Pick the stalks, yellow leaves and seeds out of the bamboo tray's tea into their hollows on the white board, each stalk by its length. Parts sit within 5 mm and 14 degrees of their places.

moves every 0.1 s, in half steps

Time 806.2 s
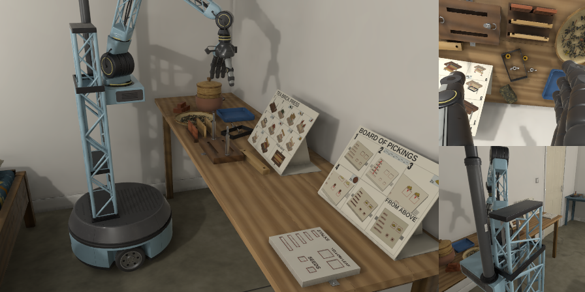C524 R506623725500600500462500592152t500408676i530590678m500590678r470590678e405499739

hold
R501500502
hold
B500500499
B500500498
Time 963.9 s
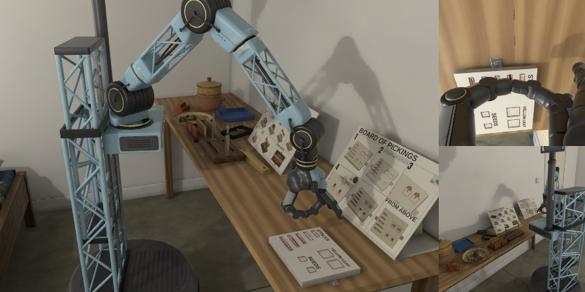C524 R570684504507600503597493524000t500489658i530604672m500506660r470605672e492534543

R518544452
R508546471499498498500
R503538489
R501526498
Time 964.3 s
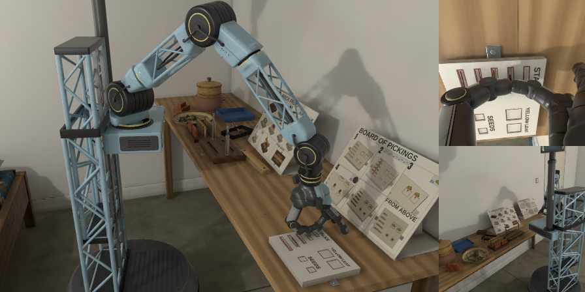C524 R572692498507600503596492525000t500489658i530604672m500506660r470605672e496542537

R501518504
R501514502
hold
R500502500
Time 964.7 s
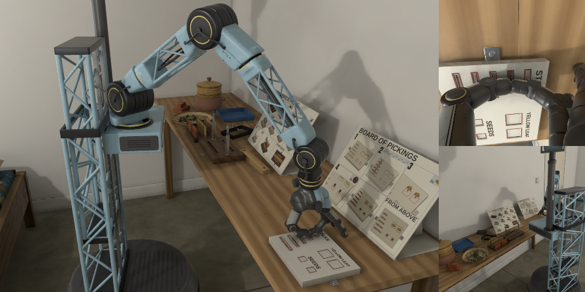C524 R572695498507600503596492525000t500489658i530604672m500506660r470605672e497544537

hold
hold
hold
hold
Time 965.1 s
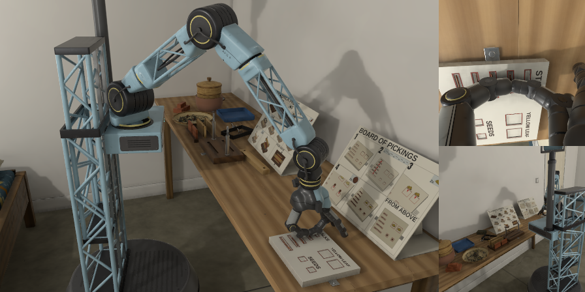C524 R572695498507600503596492525000t500489658i530604672m500506660r470605672e497544537

hold
hold
hold
hold
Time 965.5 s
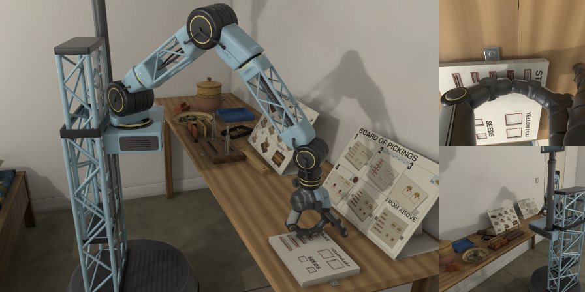C524 R572695498507600503596492525000t500489658i530604672m500506660r470605672e497544537

hold
hold
hold
hold
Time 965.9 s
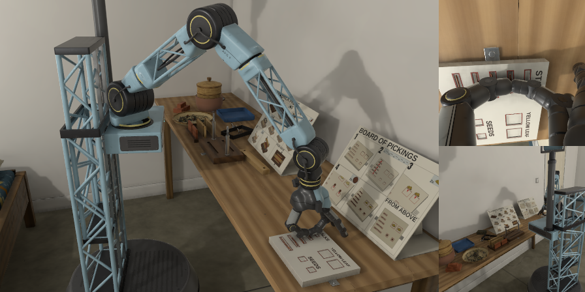C524 R572695498507600503596492525000t500489658i530604672m500506660r470605672e497544537

Rt500502499i500501500m500497498r500501499
Rt500501500i500501500m500499500r500500499
Rt500499500i500499500m500501500r500500501
Ri500499500
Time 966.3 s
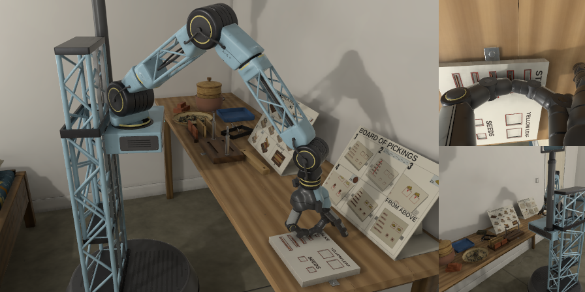C524 R572695498507600503596492525000t500489658i530604672m500507661r470607671e497544537

Rt500498500m500502500r500499501
Rt500498500r500501499
Rt500495500i500509494m500505500r500506496
Ri500514491m500506499r500515489
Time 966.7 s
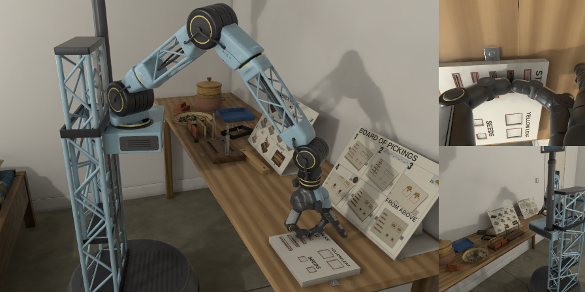C524 R572695498507600503596492525001t500486658i530609669m500510661r470606672e497544537

Ri500514491r500514490
Ri500511492r500511492
Ri500507494r500508494
hold
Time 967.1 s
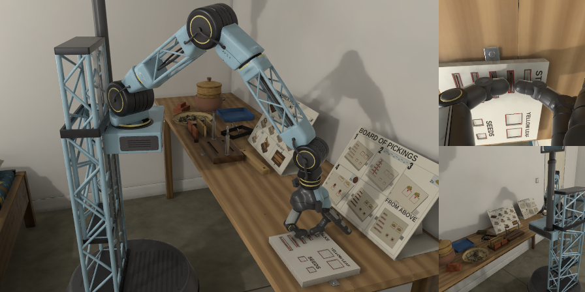C524 R572695498507600503596492525007t500484658i530622659m500514660r470618663e497544537

Ri500503497r500505496
Rr500505495
Ri500504496r500505495
Rr500505496
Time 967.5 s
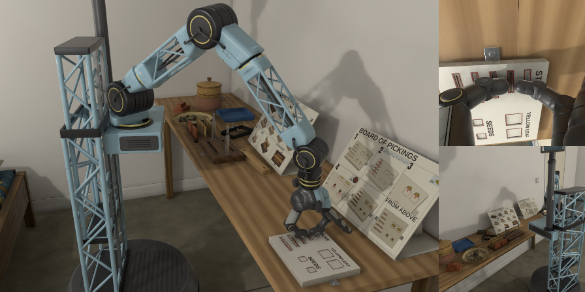C524 R572695498507600503596492525007t500484658i530622660m500514660r470619662e497544537

Rr500505496
Ri500503497
Rr500503497
hold
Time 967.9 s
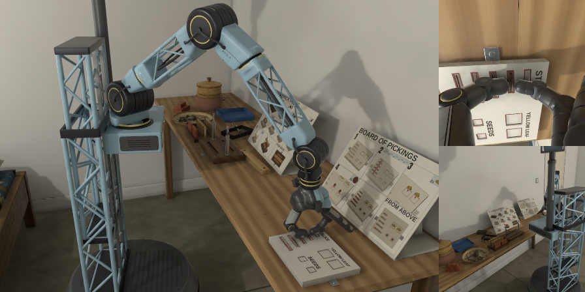C524 R572695498507600503596492525007t500484658i530621660m500514660r470624658e497544537

hold
hold
Ri500503497
hold
hold
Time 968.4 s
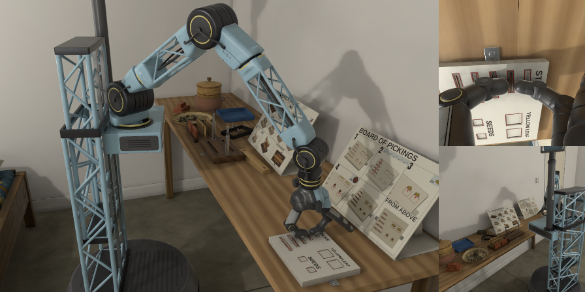C524 R572695498507600503596492525007t500484658i530620661m500514660r470625657e497544537

Ri500503497
R499494502
R499474504i500503497
R495454514i500503497
R487446537i500503497
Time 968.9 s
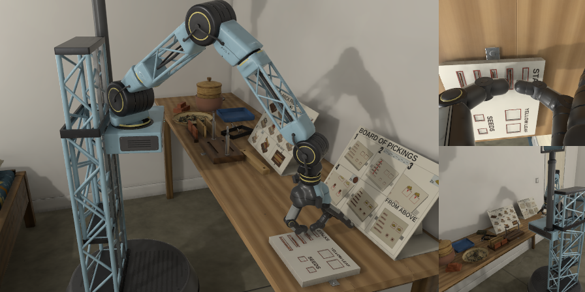C524 R572690499508600502596492525007t500484658i530618663m500514660r470625657e495540538

R474450565i500507494
R465452593
R460454609i500508493
R456460620i500503497
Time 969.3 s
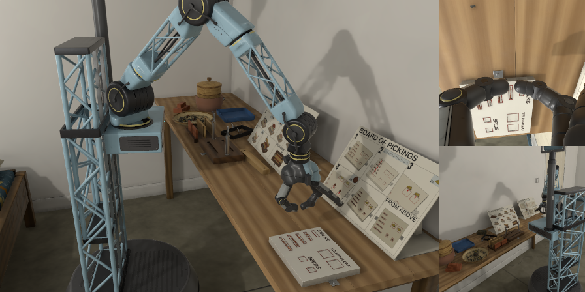C524 R565680517508600502596492525007t500484658i530624657m500514660r470625657e489527549

R455466621
R455470622
R454470625501498502500
R454468627
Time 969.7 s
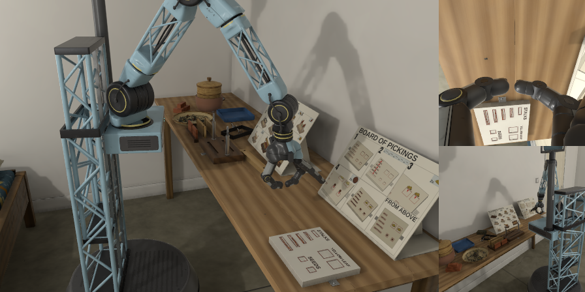C524 R556674542508600502596492525007t500484658i530625657m500514660r470625657e483515565

R454468625
R453470623
R455470622
R456468624
